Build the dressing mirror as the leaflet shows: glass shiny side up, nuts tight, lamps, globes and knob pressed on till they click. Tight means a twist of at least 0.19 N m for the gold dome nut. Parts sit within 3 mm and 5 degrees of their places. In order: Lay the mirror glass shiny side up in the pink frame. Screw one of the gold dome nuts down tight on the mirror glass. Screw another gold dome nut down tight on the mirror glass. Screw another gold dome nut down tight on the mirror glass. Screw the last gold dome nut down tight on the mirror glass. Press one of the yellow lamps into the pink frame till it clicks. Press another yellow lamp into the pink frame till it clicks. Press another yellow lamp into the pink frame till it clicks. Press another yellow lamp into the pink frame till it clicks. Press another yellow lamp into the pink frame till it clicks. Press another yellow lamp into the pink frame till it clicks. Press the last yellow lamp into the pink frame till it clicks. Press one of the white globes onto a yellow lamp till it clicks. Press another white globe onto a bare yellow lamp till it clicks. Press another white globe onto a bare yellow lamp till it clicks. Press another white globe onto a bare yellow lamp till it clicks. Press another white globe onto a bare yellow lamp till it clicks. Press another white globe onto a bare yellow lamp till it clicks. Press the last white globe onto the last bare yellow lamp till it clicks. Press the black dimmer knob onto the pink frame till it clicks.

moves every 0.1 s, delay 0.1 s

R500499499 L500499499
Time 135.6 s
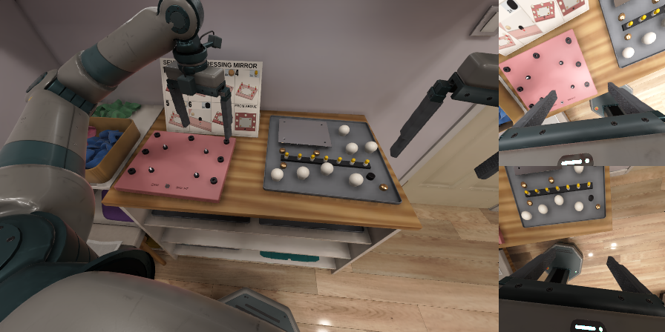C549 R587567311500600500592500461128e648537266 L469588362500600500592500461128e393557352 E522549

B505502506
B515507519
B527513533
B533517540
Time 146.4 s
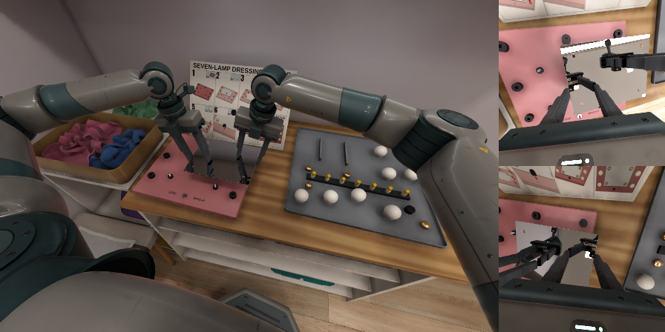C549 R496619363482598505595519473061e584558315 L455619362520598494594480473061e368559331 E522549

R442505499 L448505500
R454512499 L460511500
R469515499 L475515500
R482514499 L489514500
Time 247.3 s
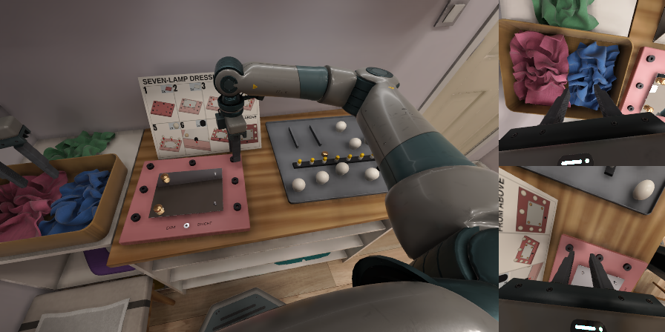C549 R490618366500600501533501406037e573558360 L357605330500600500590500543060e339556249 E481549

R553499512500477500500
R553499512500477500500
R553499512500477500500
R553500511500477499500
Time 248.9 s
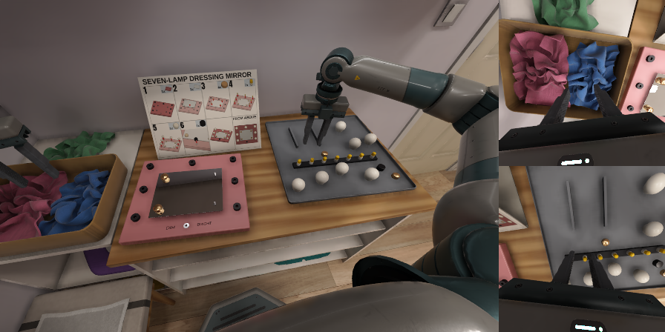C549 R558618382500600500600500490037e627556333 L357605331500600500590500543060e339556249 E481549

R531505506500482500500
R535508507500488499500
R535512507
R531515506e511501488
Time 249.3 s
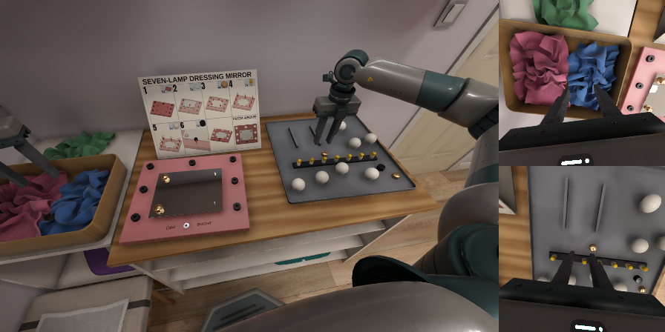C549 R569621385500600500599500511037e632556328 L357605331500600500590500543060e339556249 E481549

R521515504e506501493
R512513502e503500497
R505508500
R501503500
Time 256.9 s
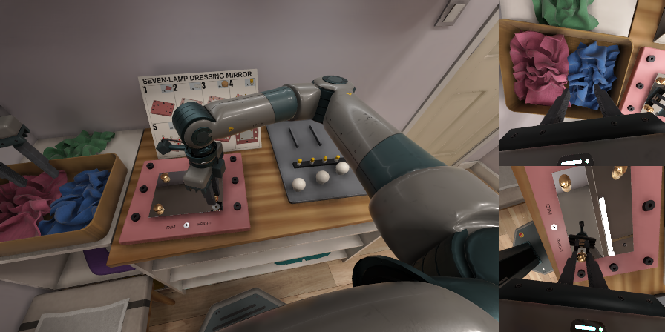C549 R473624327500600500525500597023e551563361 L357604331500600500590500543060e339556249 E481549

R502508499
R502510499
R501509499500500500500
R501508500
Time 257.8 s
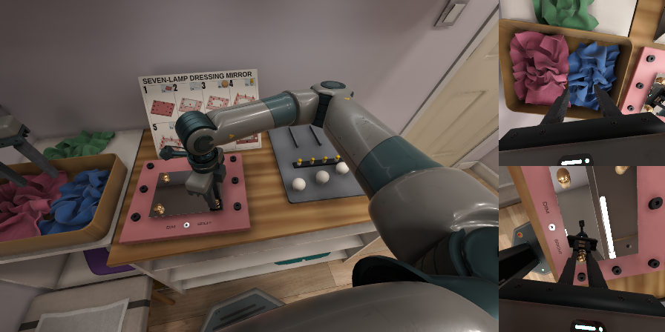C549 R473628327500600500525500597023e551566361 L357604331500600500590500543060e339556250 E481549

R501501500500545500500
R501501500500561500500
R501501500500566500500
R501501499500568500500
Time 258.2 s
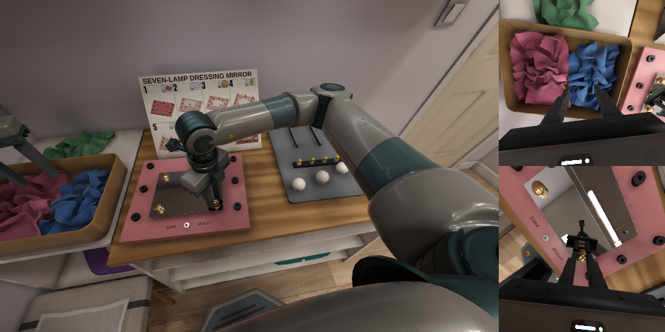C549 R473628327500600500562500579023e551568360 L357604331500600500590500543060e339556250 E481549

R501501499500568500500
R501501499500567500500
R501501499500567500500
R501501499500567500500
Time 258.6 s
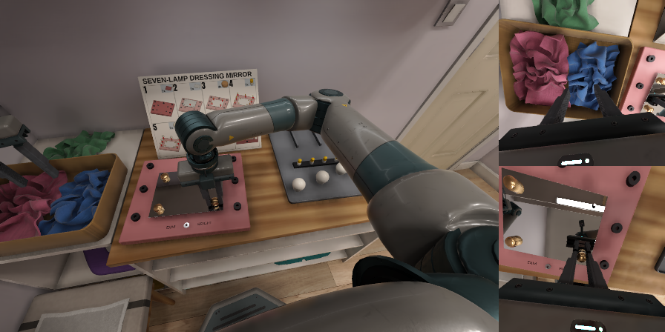C549 R473628327500600500600500509023e551571360 L357604331500600500590500543060e339556250 E481549

R501501499500568500500
R501501499500568500500
R501501499500568500500
R500501499500567500500
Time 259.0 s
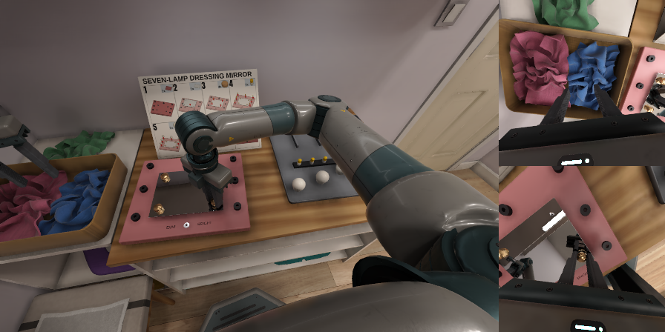C549 R473628327500600500575500433023e550575359 L357604331500600500590500543060e339556250 E481549

R500501500500567501500
R500501500500567501500
R500501500500568501500e499507497
R500501500500567500500e500494501
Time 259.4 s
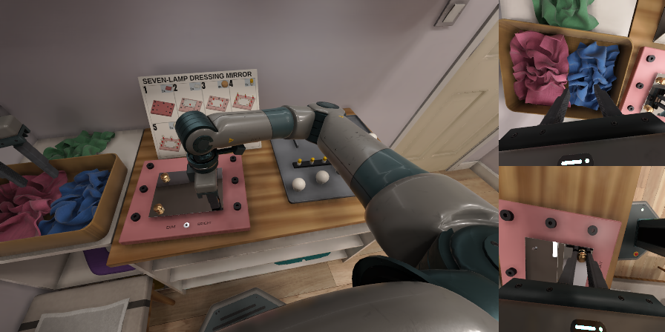C549 R473629327500600500503500400023e550579358 L357604331500600500590500543060e339556250 E481549

R500501500500566500500
R500501500500565500500
R500501500501566500500
R500501500501566500500e500498501
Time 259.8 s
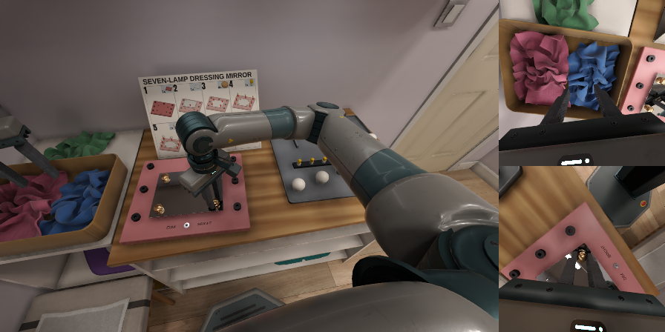C549 R473629327500600500430500428023e550579358 L357605331500600500590500543060e339556250 E481549

R501501500501566500500e501493502
R501501500500566500500
R501501500500566500500
R501501500500567500500
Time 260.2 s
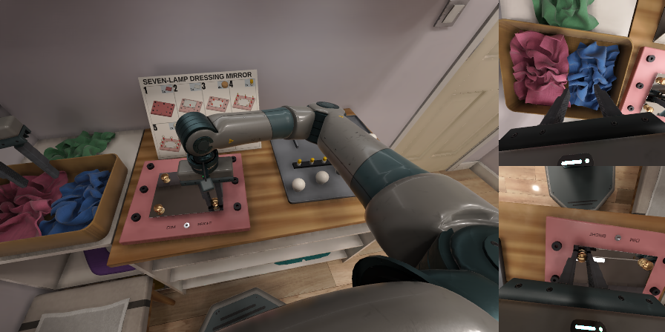C549 R473629327500600500400500500023e550579358 L357605331500600500590500543060e339556250 E481549

R501501500501566500500
R501501500501549500500
R501501500500527500500
hold
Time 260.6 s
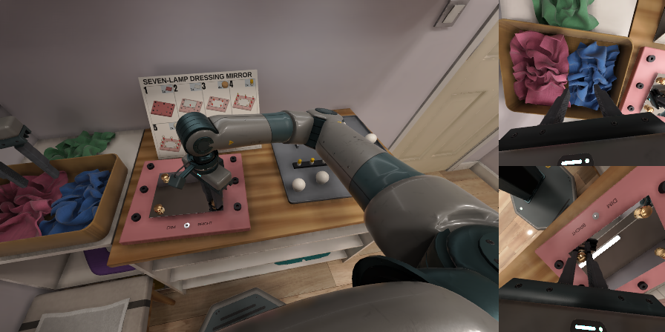C549 R473629327500600500427500568023e550583357 L357605331500600500590500543060e339556250 E481549

hold
hold
R501501500500501500515
R501501500500501500510
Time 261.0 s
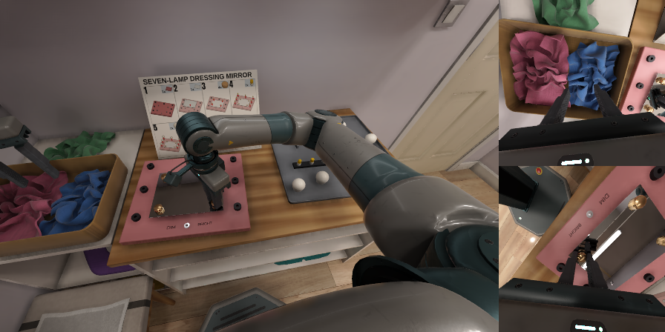C549 R473629327500600500433500574023e550584357 L357605331500600500590500543060e339556250 E481549

hold
hold
R501499499500499500500
R501498499500493500500e501489504
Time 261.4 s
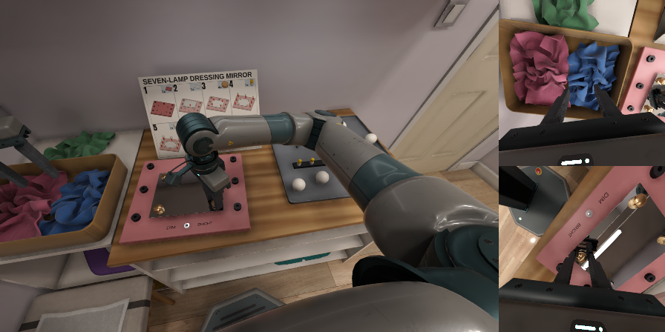C549 R473630327500600500433500575033e550584356 L357605331500600500590500543060e339556249 E481549

R501498499500485500500e502478507
R502498500501469500500e504461511
R501498499500452501500e504463509
R501498499500441501500
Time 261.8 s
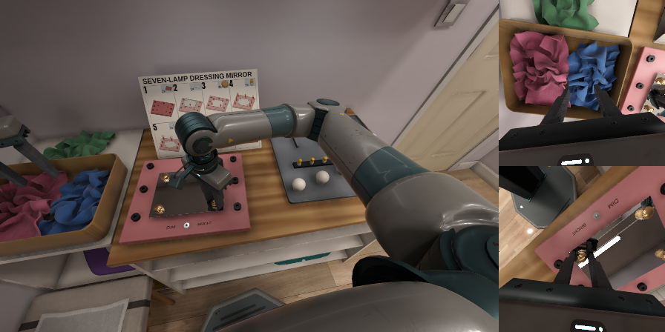C549 R473629327500600500417500556033e550577358 L357605331500600500590500543060e339556249 E481549

R501498499499436500500
R502499499500435500500
R501499500500434500500
R501500500500434500500
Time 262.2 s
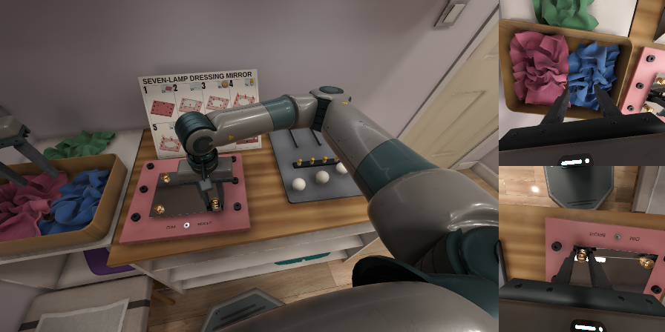C549 R473629326500600500402500482033e551569360 L357605331500600500590500543060e339556249 E481549

R501499500500434500500
R501499499500434501500e501491501
R501499499500434501500
R502499499500434500500
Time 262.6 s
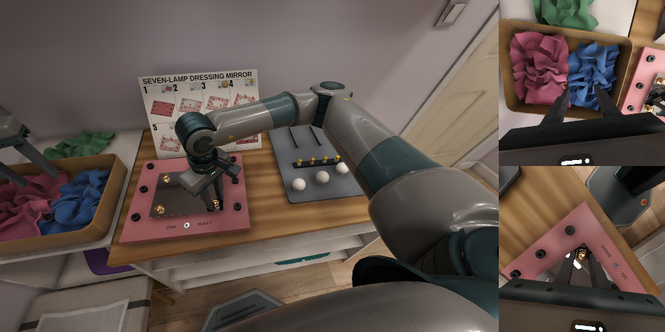C549 R473629327500600500445500417033e551566360 L357605331500600500590500543060e339556249 E481549

R501499499500434500500
R501499500500434500500
R501499500500434500500
R501499500500435500500
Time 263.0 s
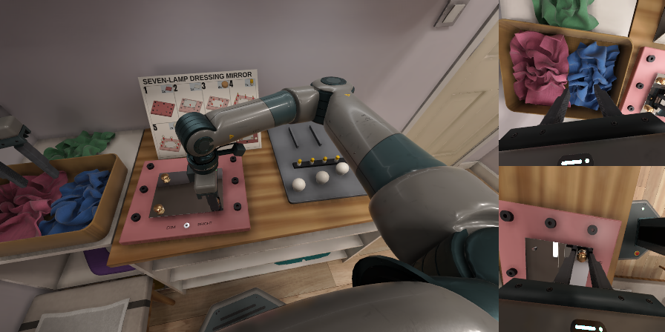C549 R473629327500600500522500402033e551564361 L357605331500600500590500543060e339556249 E481549

R501499499500435500500e500492501
R501500499500434500500
R501499499500434500500
R501499499500434500500
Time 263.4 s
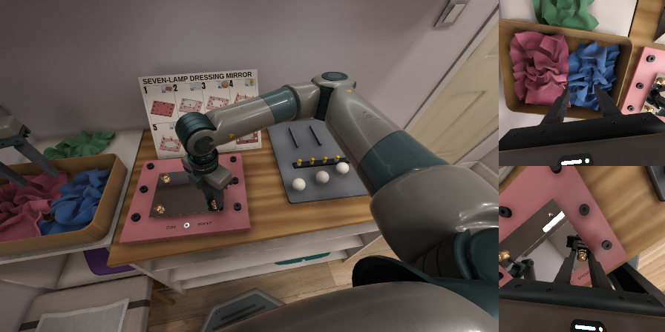C549 R473629327500600500585500448033e551561361 L357605331500600500590500543060e339556249 E481549

R501499499500434500500
R502500500500434500500e499493500
R502499500500434500500
R501499500500435500500
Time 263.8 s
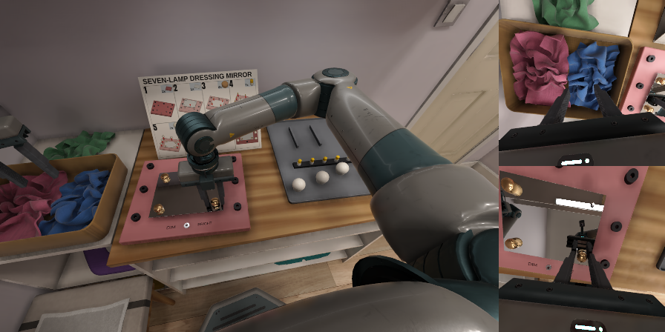C549 R473629327500600500597500525033e551559361 L357605331500600500590500543060e339556249 E481549

R501499499500435500500
R501499499500434500500
R501499499500434500500
R501499499500434500500e498493500
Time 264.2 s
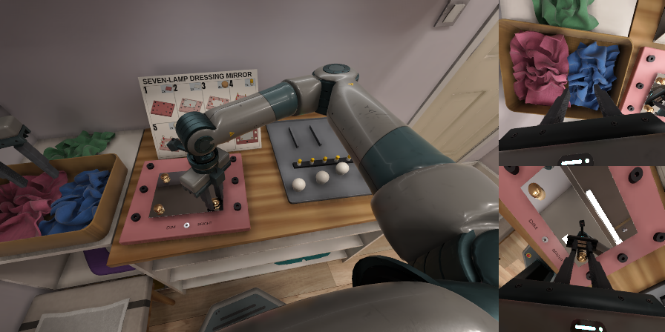C549 R473629327500600500549500587033e551557361 L357605331500600500590500543060e339556249 E481549

R501500499500436500500
R501499500501452500500
R501499500501474500500
hold
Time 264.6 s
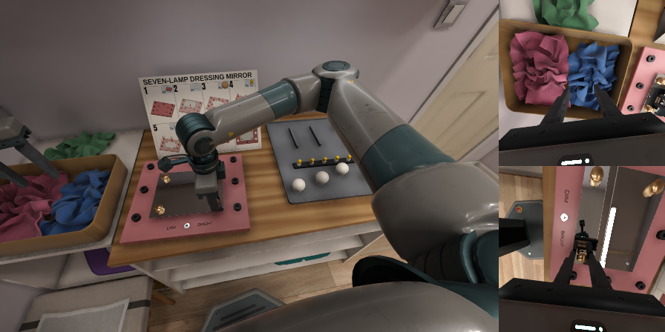C549 R473630327500600500483500598033e550555362 L357605331500600500590500543060e339556249 E481549

R502499499500498500467
hold
hold
hold
hold
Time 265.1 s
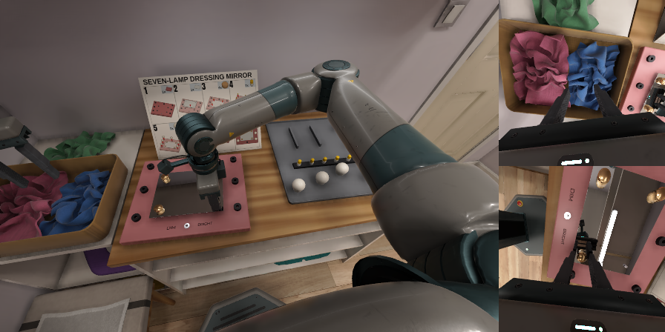C549 R474629326500600500479500598033e550555362 L357605331500600500590500543060e339556249 E481549

hold
R501500499500502500500
R501500499500519500500
R501500499500541500500
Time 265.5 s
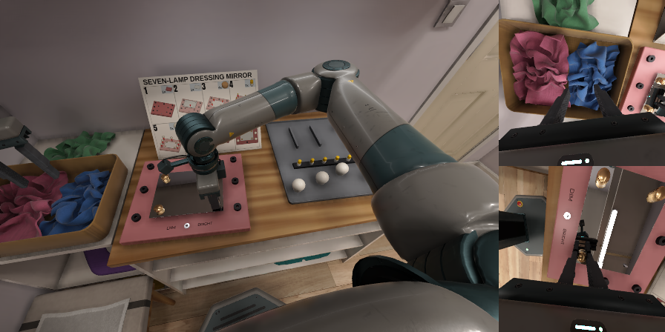C549 R474629326500600500481500598024e550555362 L357605331500600500590500543060e339556249 E481549

R501500499500558500500
R501500500500565500500e501506500
R501500500500568501500
R501500500500568500500
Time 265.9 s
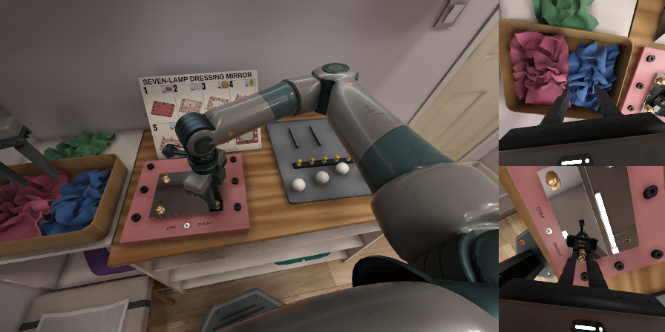C549 R474629326500600500546500589024e550556361 L357605331500600500590500543060e339556249 E481549

R501500500500568500500
R501500500500568500500
R501500500500568500500e499505499
R501500500501568500500
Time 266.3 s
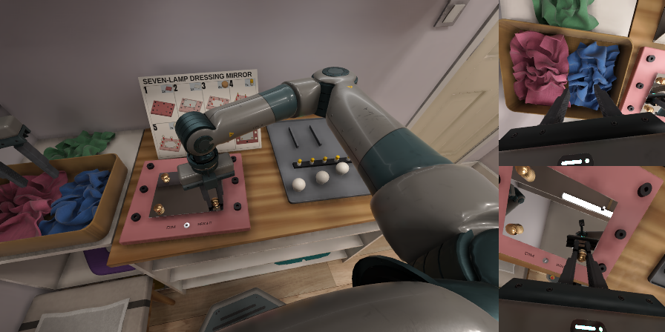C549 R473629326500600500597500526024e551558361 L357605331500600500590500543060e339556250 E481549

R501500500501568500500
R501500500501568500500
R501500500500568500500
R501500500500568500500
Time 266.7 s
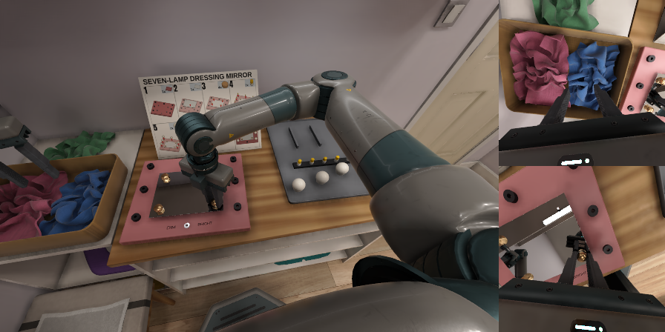C549 R473629327500600500584500446024e551560361 L357605331500600500590500543060e339556250 E481549

R501500500500569500500
R501500500500569500500e502506500
R501500500500568500500
R501500500500568500500
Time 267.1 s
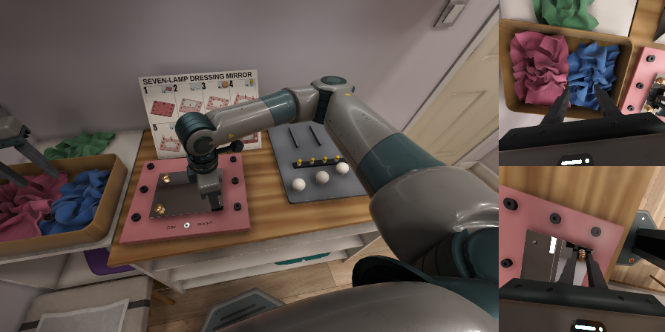C549 R473629327500600500516500401024e551563361 L357605331500600500590500543060e339556250 E481549

R501500500500568500500
R501500499501568500500
R501500499501568500500
R501500499500568500500
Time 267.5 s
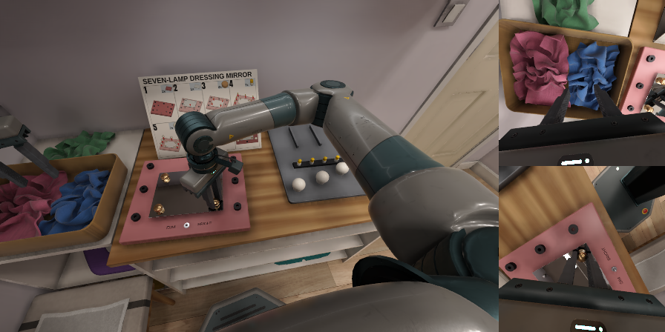C549 R473629327500600500438500421024e551566361 L357605331500600500590500543060e339556250 E481549

R501500499500568500500
R501500499500568500500e501508499
R501500499500568500500
R501500499500568500500
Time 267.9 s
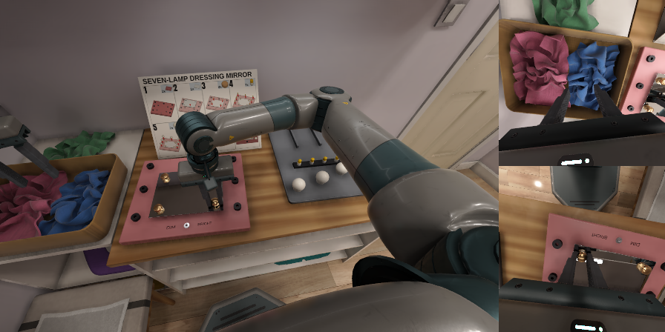C549 R473629327500600500400500492024e551569360 L357605331500600500590500543060e339556249 E481549

R501500499500568500500
R501500499500567500500
R501500499500549500500
R501500499500527500500
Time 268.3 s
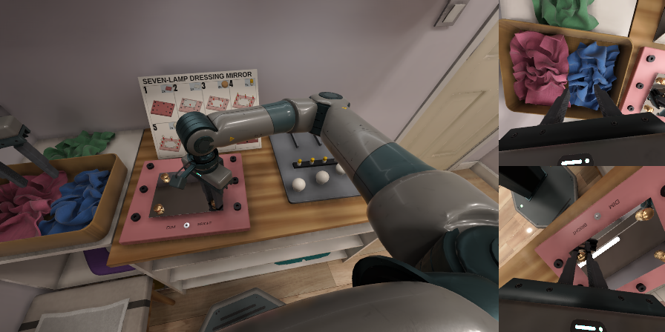C549 R473629327500600500426500567024e551573359 L357605331500600500590500543060e339556249 E481549

hold
hold
hold
R501500499500500500515
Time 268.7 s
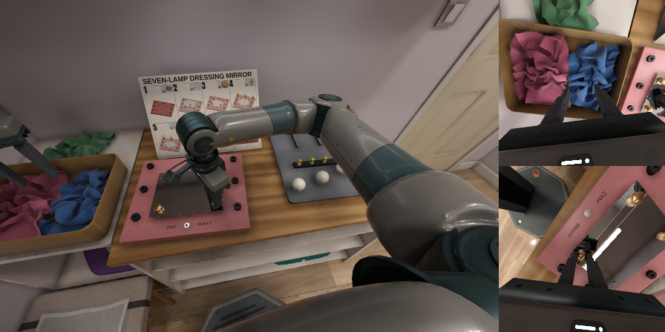C549 R473629327500600500437500577024e551574359 L357605331500600500590500543060e339556249 E481549

R501500499500500500509
hold
R501499500500494500500
R501499500500485500500
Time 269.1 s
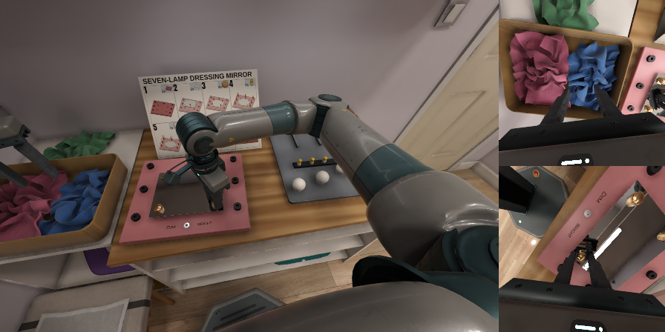C549 R474629326500600500436500577033e551574359 L357605331500600500590500543060e339556249 E481549

R501499500500468500500
R501499499500451500500
R501499499500440500500e501487503
R502499500500435500500
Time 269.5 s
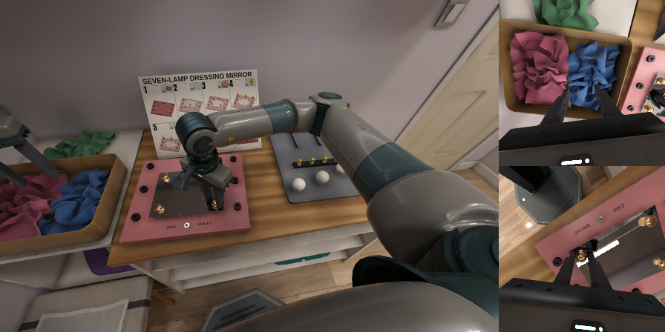C549 R473629326500600500410500544033e551573359 L357605331500600500590500543060e339556249 E481549

R502499500500434501500
R501499500500433501500
R501499499500433501500
R501499499500433500500
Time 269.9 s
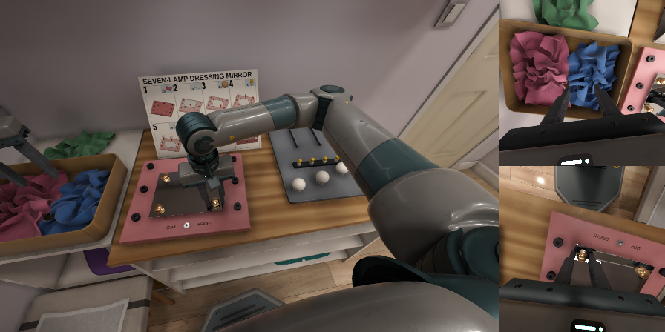C549 R474629327500600500406500466033e551568360 L357605331500600500590500543060e339556249 E481549

R501499499500434500500
R501499500500434500500
R501499500500434500500
R501499499500433500500e501489502
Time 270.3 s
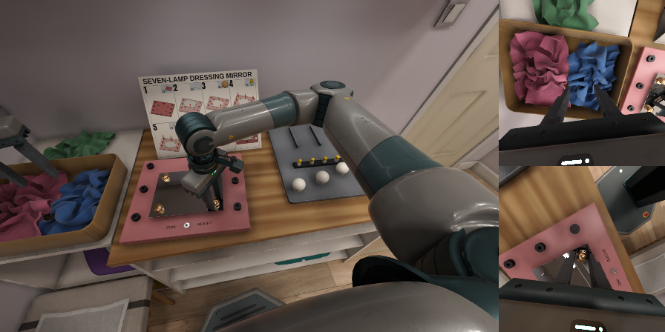C549 R473629327500600500460500408033e551566361 L357605331500600500590500543060e339556249 E481549

R501499499500433500500
R501499499500433500500
R501499499500434500500
R502499499500434500500
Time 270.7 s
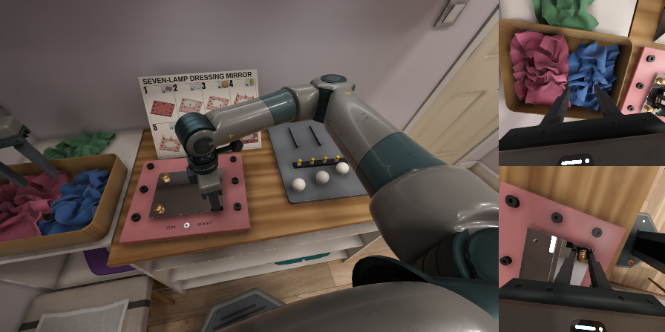C549 R473629327500600500540500408033e550562361 L357605331500600500590500543060e339556249 E481549

R502499500500434500500
R501499500499433500500
R501499500499433500500
R501499499500433500500e500491501
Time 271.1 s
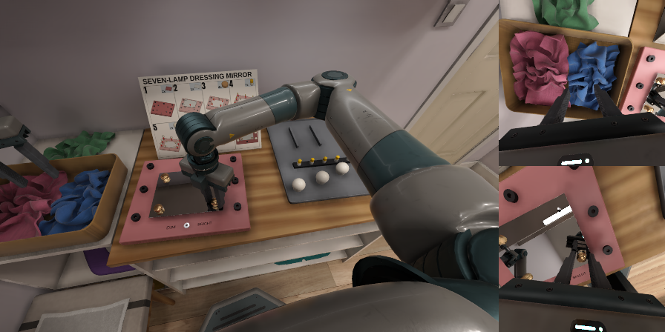C549 R474629327500600500594500465033e551560361 L357605331500600500590500543060e339556249 E481549

R501500499500434500500
R501499499500434500500
R501499499500433500500
R501499500500433500500
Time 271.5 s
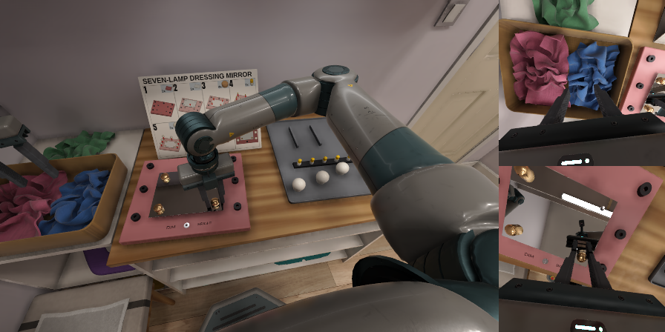C549 R473629327500600500590500544033e551557361 L357605331500600500590500543060e339556249 E481549

R501500499500433500500
R501499499500434500500
R501499499500434500500e498493500
R501499500500435500500
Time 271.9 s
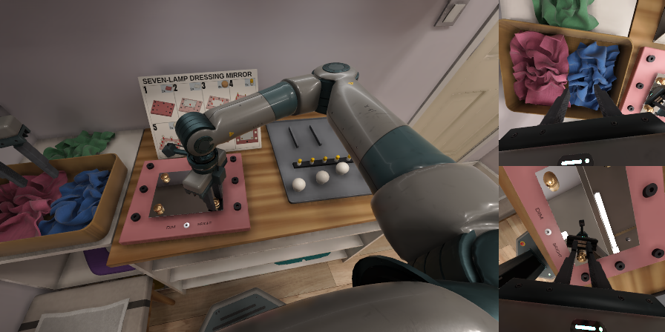C549 R473629326500600500529500596033e550556361 L357605331500600500590500543060e339556249 E481549

R501499500500451500500
hold
hold
R501499499500498501467
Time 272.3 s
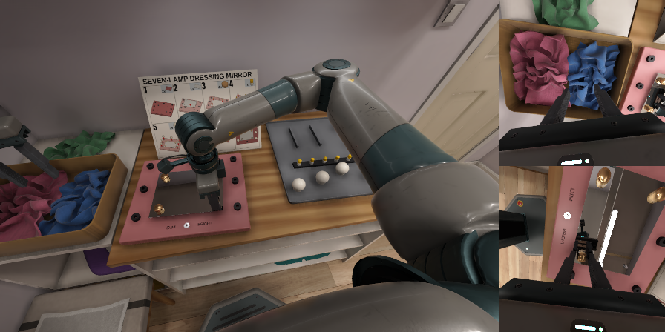C549 R473629327500600500478500597033e550554362 L357605331500600500590500543060e339556249 E481549

hold
hold
hold
R501499500500502500500
R501499500500519500500
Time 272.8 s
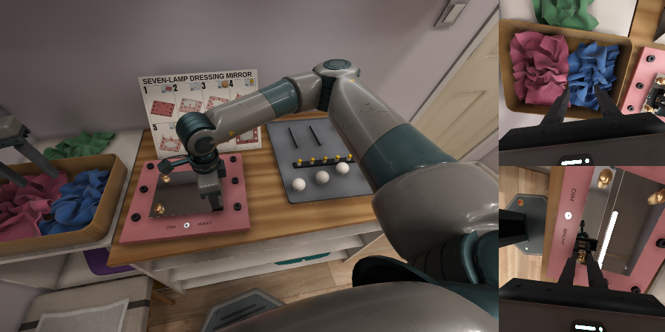C549 R473629326500600500477500597024e550554362 L357605331500600500590500543060e339556249 E481549

R501500500500541500500
R501500500500558500500
R501500500500565500500e501505500
R501500500500567500500
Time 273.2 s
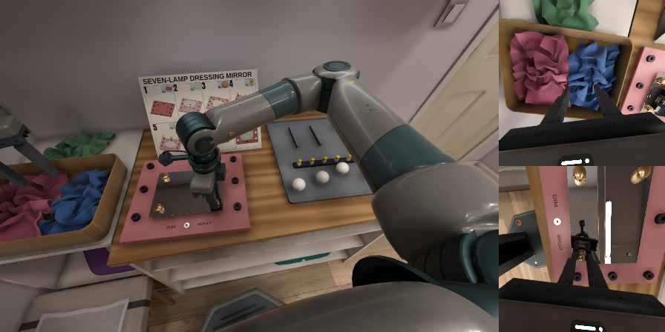C549 R473629327500600500516500599024e551555362 L357605331500600500590500543060e339556250 E481549

R501500500500568500500
R501500500500568500500
R501500500500568500500
R501500500500568500500e501504500
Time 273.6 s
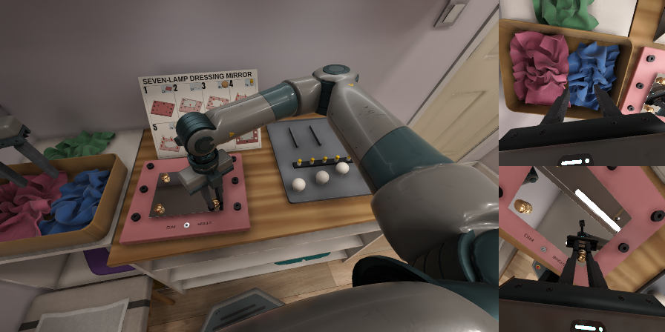C549 R473629327500600500583500556024e551557362 L357605331500600500590500543060e339556250 E481549

R501500500500568500500
R501500500500568500500
R501500500500568500500
R501500500500568500500
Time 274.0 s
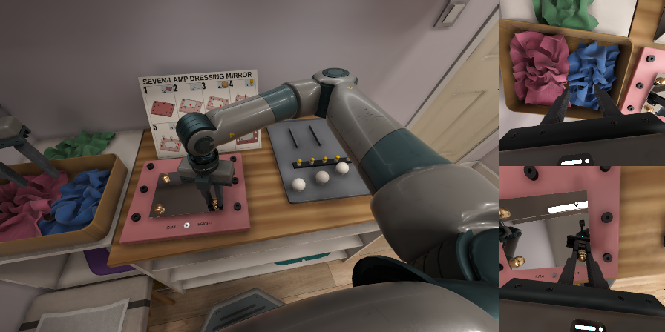C549 R473629327500600500597500476024e551559361 L357605331500600500590500543060e339556250 E481549

R501500500500568500500
R501500500500568500500
R501500500500568500500
R501500500500568500500e499507499
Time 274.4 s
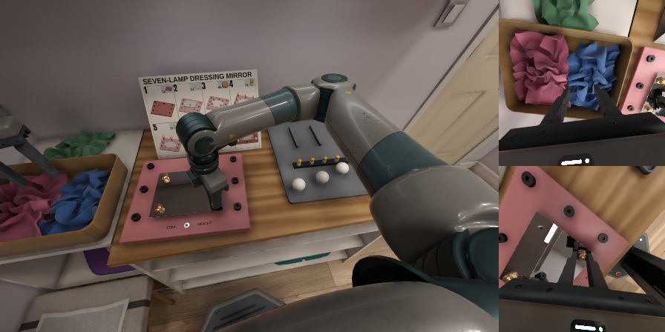C549 R473629327500600500548500412024e551562361 L357605331500600500590500543060e339556250 E481549

R501500500500568500500
R501500500500568500500
R501500500500568500500
R501500500500568500500
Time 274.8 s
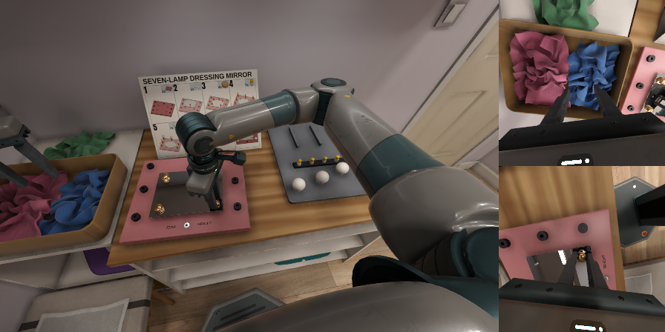C549 R473629327500600500468500405024e551565361 L357605331500600500590500543060e339556250 E481549

R501500500500568500500
R501500500500568500500e501508499
R501500500500568500500
R501500500500568500500
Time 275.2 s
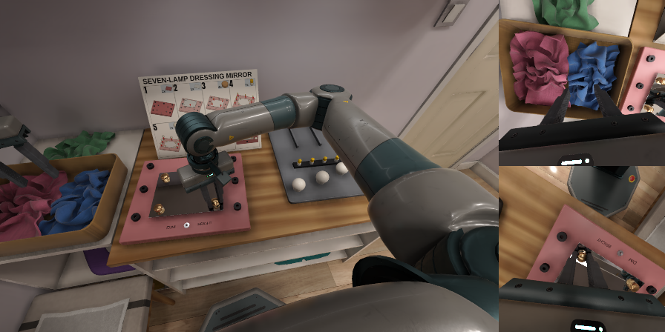C549 R473629327500600500409500459024e551568360 L357605331500600500590500543060e339556250 E481549

R501500500501568500500
R501500500501568500500
R501500500501566500500
R501500500500549500500
